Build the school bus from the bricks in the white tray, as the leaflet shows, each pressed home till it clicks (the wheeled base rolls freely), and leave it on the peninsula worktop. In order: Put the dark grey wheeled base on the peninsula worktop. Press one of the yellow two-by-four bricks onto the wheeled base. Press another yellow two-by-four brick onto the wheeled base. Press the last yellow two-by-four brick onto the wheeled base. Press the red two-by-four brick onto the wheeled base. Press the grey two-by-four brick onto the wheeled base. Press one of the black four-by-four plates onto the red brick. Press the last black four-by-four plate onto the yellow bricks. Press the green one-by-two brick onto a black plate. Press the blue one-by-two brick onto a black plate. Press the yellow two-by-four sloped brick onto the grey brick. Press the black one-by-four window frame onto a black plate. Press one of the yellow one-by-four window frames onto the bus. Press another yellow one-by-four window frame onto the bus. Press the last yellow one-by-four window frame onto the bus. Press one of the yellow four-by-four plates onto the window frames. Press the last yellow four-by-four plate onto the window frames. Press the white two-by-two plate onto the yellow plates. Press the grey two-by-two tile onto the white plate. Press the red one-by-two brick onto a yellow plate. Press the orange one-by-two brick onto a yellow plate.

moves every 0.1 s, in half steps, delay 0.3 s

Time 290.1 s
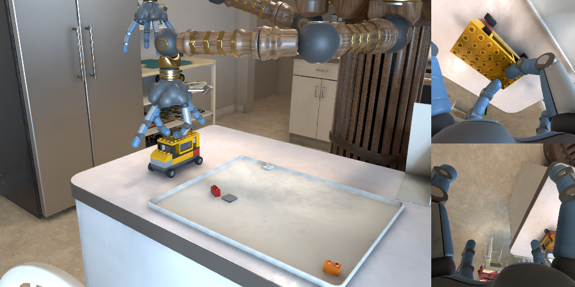C520 R433551672500600500537500407195t500390679i609500679m500609679r391500679e500496751 L465602548500600500579500439017t500518663i645500659m500482663r354500658e565527517

L605488497t500509500e569490445
L611496498e573496447
L611502498m500498500e575500451
L610502500501502498500e574504455
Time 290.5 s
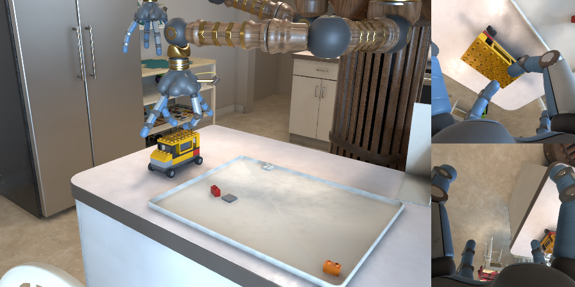C520 R433551672500600500537500407195t500390679i609500679m500609679r391500679e501496751 L474595548500600500578500438032t500526663i645500659m500475663r354500658e573523510

L610502500e573500461
L612502501e575498465
L612502501e579506466
L610500500502502497500e579504470
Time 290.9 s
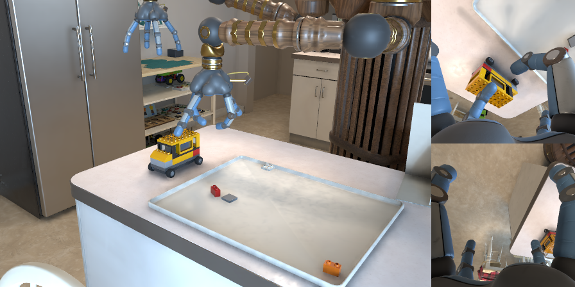C520 R433551672500600500537500407195t500390679i609500679m500609679r391500679e501496751 L498594548499600499578500437042t500531663i645500659m500469663r354500658e591521498

L611502498e581500474
L607508500e578502479
L583520501
L555536500
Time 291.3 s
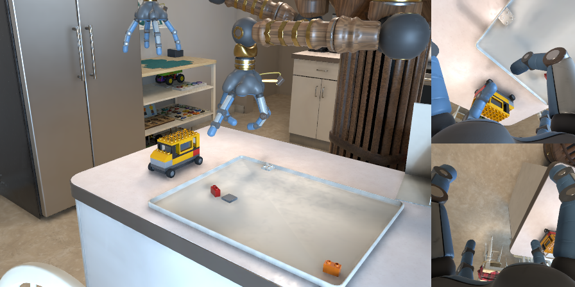C520 R433550672500600500537500407195t500390679i609500679m500609679r391500679e500496751 L519595548499600499578501437042t500531663i645500659m500469663r354500658e610520490

L526548500501502498500
L509554501
L503550502
L502542501
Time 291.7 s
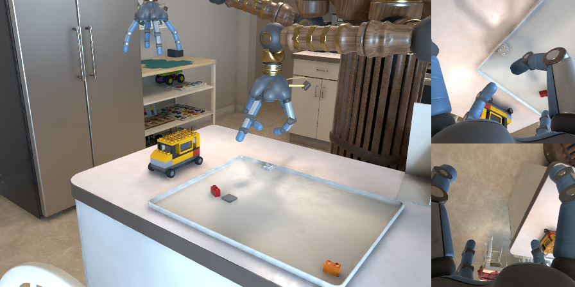C520 R433551672500600500537500407195t500390679i609500679m500609679r391500679e500497751 L540599547500600500577500437042t500531663i645500659m500469663r354500658e625522487

L502522501
hold
hold
hold
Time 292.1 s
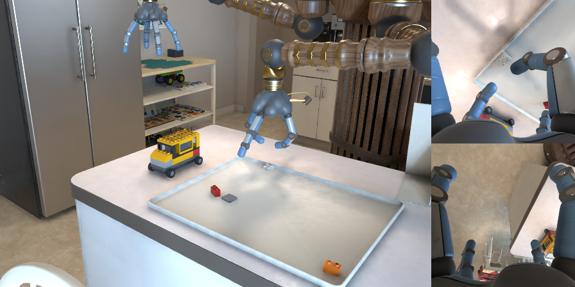C520 R433551672500600500537500407195t500390679i609500679m500609679r391500679e500497751 L541610547500600500577500436042t500531663i645500659m500469663r354500658e625530486

L502500501
hold
L502500501
L501500503
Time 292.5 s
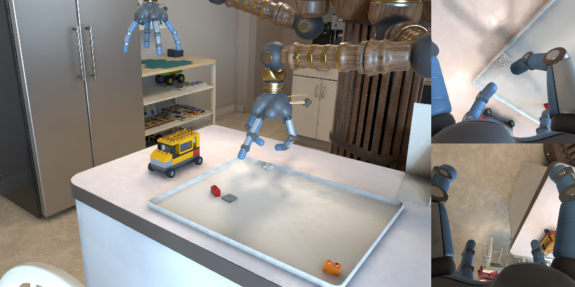C520 R433551672500600500537500407195t500390679i609500679m500609679r391500679e500497751 L541611548500600500577500436042t500531663i645500659m500469663r354500658e625530486

hold
hold
hold
L502516501e492502502
L502534501e492514502
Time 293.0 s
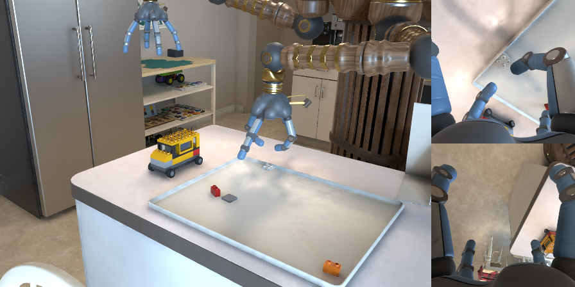C520 R433551672500600500537500407195t500390679i609500679m500609679r391500679e500497751 L541612548500600500577500436042t500531663i645500659m500469663r354500658e624530486

L503546499
L503550499
L503546499
L502536501
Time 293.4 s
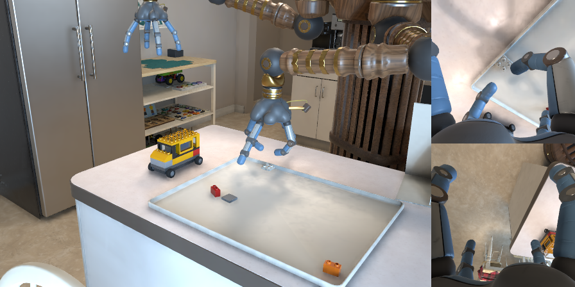C520 R433551672500600500537500407195t500390679i609500679m500609679r391500679e500497751 L541617548500600500577500436042t500531663i645500659m500469663r354500658e624532487

L502528501
L502522501
hold
hold
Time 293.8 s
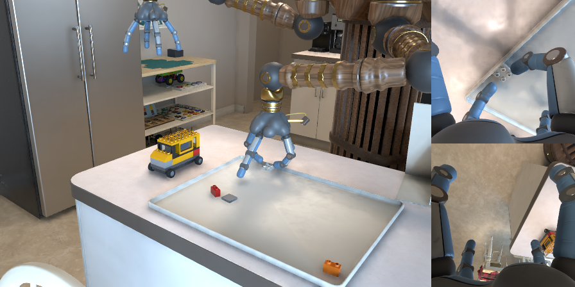C520 R433551672500600500537500407195t500390679i609500679m500609679r391500679e500497751 L541626548500600500577500436042t500531663i645500659m500469663r354500658e624538487

L502498501
Lt500495500m500505500
hold
Lt500495500m500505500
Lt500495500m500505500
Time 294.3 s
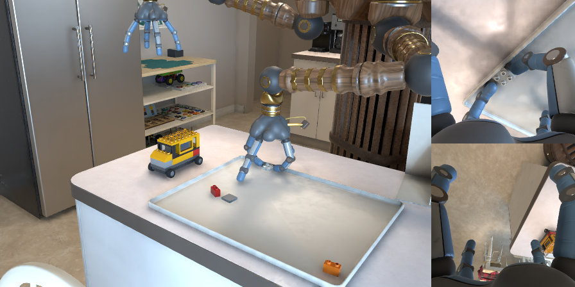C520 R433551672500600500537500407195t500390679i609500679m500609679r391500679e500497751 L541629548500600500577500436042t500531663i645500659m500469663r354500658e624540487

Lt500496500m500505500
Lt500496500m500505500
Lt500500499m500501499
Lt500498498i499500500m500504497r503500502
